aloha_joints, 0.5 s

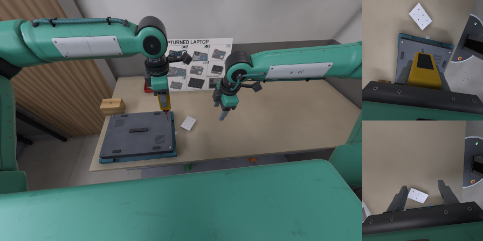R joints 108 52 -109 129 -84 80 -15, 443 -209 153, 1 1 -100, -100 1 -1, 66. L joints 104 24 -91 114 104 -88 1, 460 23 232, -1 -2 -100, -100 -4 1, 42. Torso joints 597. Base. Camera 127 -8 568, 56 -6 -83, -10 -99 0
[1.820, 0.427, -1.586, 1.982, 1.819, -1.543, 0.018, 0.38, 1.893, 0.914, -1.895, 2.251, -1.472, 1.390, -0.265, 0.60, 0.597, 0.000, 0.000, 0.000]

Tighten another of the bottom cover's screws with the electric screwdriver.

[1.799, 0.395, -1.605, 1.748, 1.789, -1.568, -0.201, 0.29, 1.893, 0.915, -1.895, 2.254, -1.472, 1.390, -0.264, 0.60, 0.597, 0.000, 0.000, 0.000]
